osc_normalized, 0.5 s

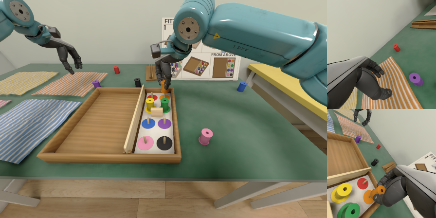R 673 -1 865, 1 1 -100, 91 42 1, 22, tips 14 27 124, 21 63 125, 4 65 125. L 788 396 879, 0 0 -100, -100 -9 0, 47, tips 15 -16 125, 21 -77 126, 4 -78 126. Base. Head 0 42. Camera 302 0 1070, 74 0 -67, 0 -100 0

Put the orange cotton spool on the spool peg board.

[0.000, -0.001, -0.045, 0.007, 0.007, 0.000, 0.86, 0.008, 0.008, 0.005, 0.000, 0.000, 0.000, 0.000, 0.000, 0.000, 0.000, 0.000, 0.000, 0.000, 0.000, 0.000, 0.02, 0.000, 0.000, 0.000, 0.000, 0.000, 0.000, 0.000, 0.000, 0.000, 0.000, 0.000, 0.000, 0.000, 0.000]
